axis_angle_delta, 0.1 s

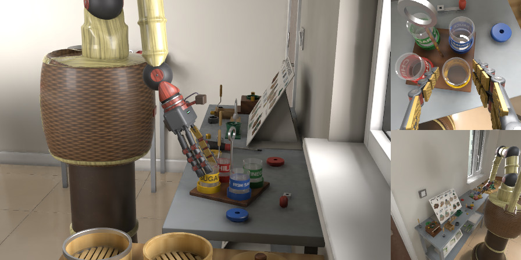R 407 -431 86, 50 -14 -85, -26 -97 0, 66. Camera 472 -1832 603, -7 96 -29, 100 7 1

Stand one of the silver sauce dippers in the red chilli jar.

position: 0.0 0.0 0.6
